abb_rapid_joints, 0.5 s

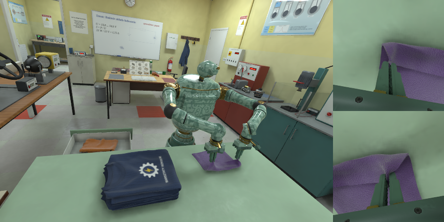R joints 96 19 -95 79 -123 92 34, 573 -65 843, 6 7 -100, 0 -100 -7, 6. L joints 103 29 -105 87 -113 83 35, 566 132 841, 6 -7 -100, 1 -100 7, 3. Torso joints 246. Base. Camera 1165 -594 1459, -87 28 -41, 25 96 13
T_ROB_R: MoveAbsJ [96.1,18.9,-94.9,79.5,-122.6,92.0,34.2], vmax, fine, tool0;
T_ROB_R: g_MoveTo 5.8;
T_ROB_L: MoveAbsJ [102.7,28.7,-105.1,86.8,-113.2,83.4,34.5], vmax, fine, tool0;
T_ROB_L: g_MoveTo 2.5;
Set_torso [246.1];
Set_base [0.0,0.0,0.0];

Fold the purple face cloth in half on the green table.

T_ROB_R: MoveAbsJ [95.2,23.9,-95.5,94.5,-126.8,92.0,44.8], vmax, fine, tool0;
T_ROB_R: g_MoveTo 7.3;
T_ROB_L: MoveAbsJ [102.8,34.6,-105.8,103.7,-119.0,82.8,47.0], vmax, fine, tool0;
T_ROB_L: g_MoveTo 5.4;
Set_base [0.2,0.2,0.0];
